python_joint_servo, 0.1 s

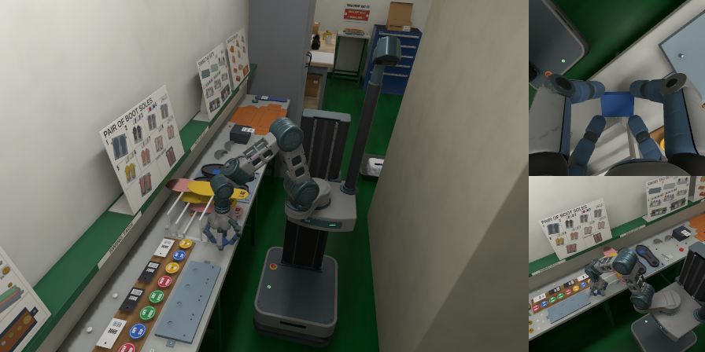R joints 22 34 13 121 0 46 27, 397 -334 906, 0 -1 -100, 12 -99 1, 51, tips 0 -34 157, 36 0 157, 0 36 157, -36 0 157. Torso joints 577. Base. Camera 1287 -46 1855, -82 -13 -56, -19 98 5
arm.servo_j([0.390, 0.586, 0.219, 2.106, 0.000, 0.811, 0.478])
arm.gripper.move(0.051)
arm.move_thumb(0.000, -0.034, 0.157)
arm.move_index(0.036, 0.000, 0.157)
arm.move_middle(0.000, 0.036, 0.157)
arm.move_ring(-0.036, 0.000, 0.157)
torso.move(0.577)
base.move(0.000, 0.000, 0.000)

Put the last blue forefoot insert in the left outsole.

arm.servo_j([0.453, 0.603, 0.081, 2.095, -0.004, 0.963, 0.343])
arm.gripper.move(0.036)
arm.move_thumb(0.000, -0.031, 0.156)
arm.move_index(0.030, 0.000, 0.155)
arm.move_middle(0.000, 0.029, 0.156)
arm.move_ring(-0.030, 0.000, 0.155)
